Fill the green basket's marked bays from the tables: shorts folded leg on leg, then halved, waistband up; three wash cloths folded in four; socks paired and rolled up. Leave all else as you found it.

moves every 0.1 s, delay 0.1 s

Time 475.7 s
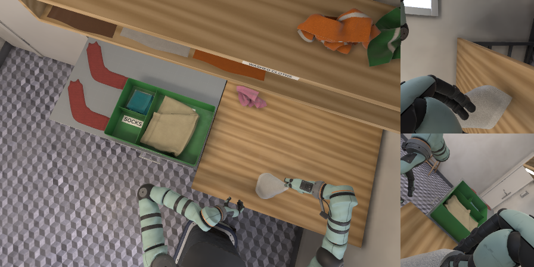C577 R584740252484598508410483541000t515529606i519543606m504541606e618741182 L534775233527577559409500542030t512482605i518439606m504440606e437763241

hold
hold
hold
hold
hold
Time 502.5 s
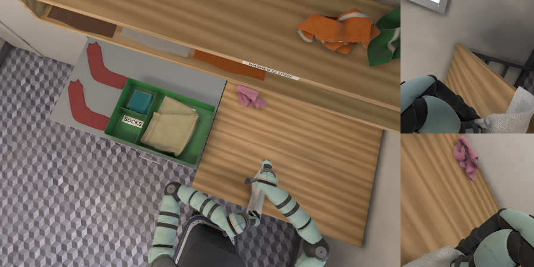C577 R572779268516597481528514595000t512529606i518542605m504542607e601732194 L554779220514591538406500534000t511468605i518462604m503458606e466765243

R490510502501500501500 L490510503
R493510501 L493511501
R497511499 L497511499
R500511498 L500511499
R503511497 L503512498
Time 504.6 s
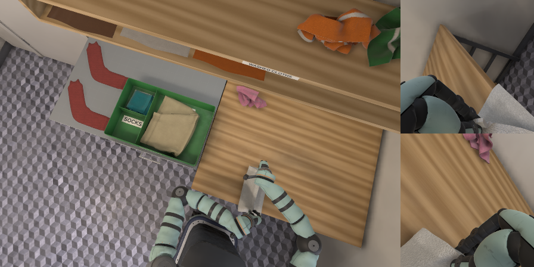C577 R571798269504597475537522591000t512529606i518542605m504542606e600743194 L558798218499592538403490522000t511468605i518462604m503458606e473774238

R513510496499506504500 L512510496499498506500e518502493
R513511496498506504500 L511510495498498506500
R511511497498506504500 L510511495498498506500
R510511497499505504500 L510511496499498506500
R509511497499504504500 L509511497499499506500
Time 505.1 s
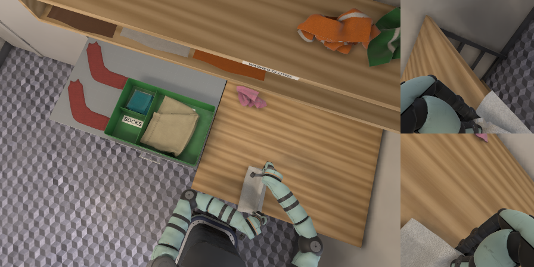C577 R578806267492596472545529584000t512529606i518541605m504542606e603747192 L565806215485593534404478518000t511468605i518462604m503458606e483774235

R509510497499505504500 L508511497499499505500
R508510497499505503500 L508511497499498505500
R507510497499504503500 L507509497499498505500
R506509498500503503500 L505508497499499504500
R503504498500502501500 L503504498499500503500
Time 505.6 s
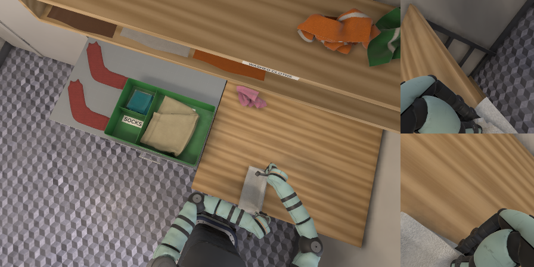C577 R583812266482594471550534580000t511529606i518541605m504542606e605751190 L569812214474591531407468516000t511468605i518462604m503458605e491773231

L500500499500500501500
R499498499500500500500
hold
R499499499 L499499499
R499501499 L501501498
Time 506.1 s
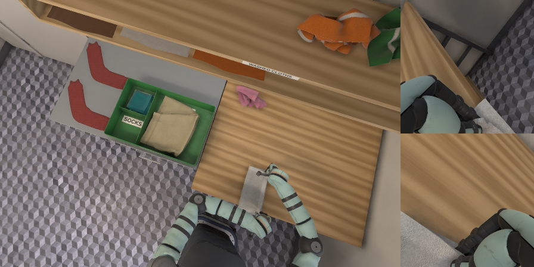C577 R584813266481594471550534579000t511529606i518541605m504542606e606752190 L570813214472591531407466516000t511468605i518462604m503458605e493773230

R500504500499500501500 L502504498500500501500
R500505500498500501500 L502505498
R500505499 L502505497501499501500
R500505499499500500500 L502505497501499502500
R500504500499500501500 L502504498
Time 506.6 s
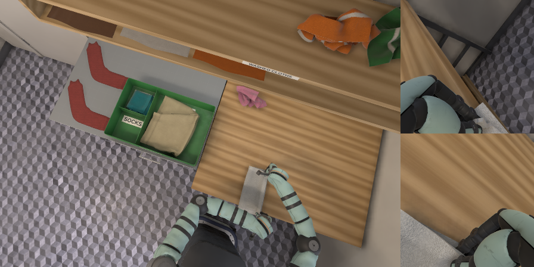C577 R584817266480593469550536579000t511529606i518541605m504542606e604754190 L571817213470590531408464515000t511468605i518462604m503458605e494774229

R500502500 L501502498
R499499499
hold
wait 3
Rt505533484i497481490m500490493 Lt505470485i498516491m501510494
Rt503519492i499494497m500499497 Lt503484493i499503497m500501497
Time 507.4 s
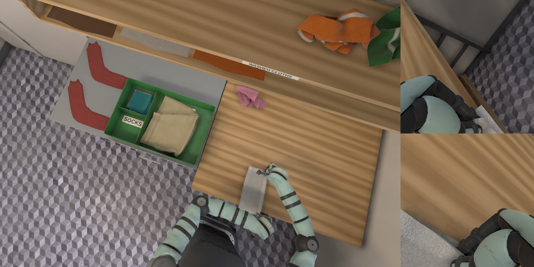C577 R584818266480593469550538578000t511529606i518541605m504542606e603755191 L572818213470590531408464515000t511468605i518462604m503458605e495775228

Rt502502498i500509501m499510500 Lt502501499i500489502m500491500
Rt501495499i499512501m499511500 Lt502508500i500485502m501489500
Rt502494499i499515500m499511499 Lt502511500i500485500m501489500
Ri499508499m499506499 Lm501494500
Rt500497500i500502499m499502500 Lt500503500i500497499m500498500
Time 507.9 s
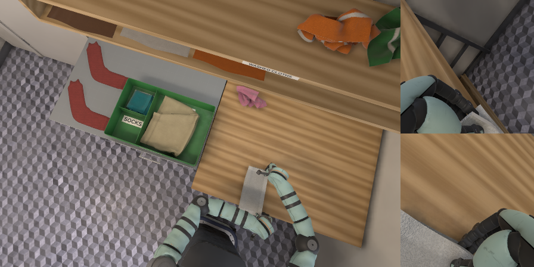C577 R584818266480593469550537578013t513527604i518553606m504553605e603755191 L572818213469590531408464515013t513473604i517448606m503447605e495775228

hold
Rm500499500 Li500501500
Lt500499500
hold
Rt500501500
hold
R500498501 L501498499
R501497506 L505498498
